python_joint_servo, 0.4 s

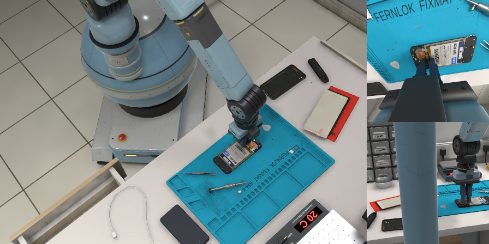R joints -43 43 8 103 -8 38 11, 586 487 26, -3 -3 -100, 70 -72 0, 12. Camera 1280 501 1245, -52 -15 -84, -9 99 -12
arm.servo_j([-0.753, 0.745, 0.133, 1.792, -0.141, 0.656, 0.195])
arm.gripper.move(0.012)

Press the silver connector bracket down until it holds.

arm.servo_j([-0.769, 0.743, 0.128, 1.791, -0.146, 0.622, 0.210])
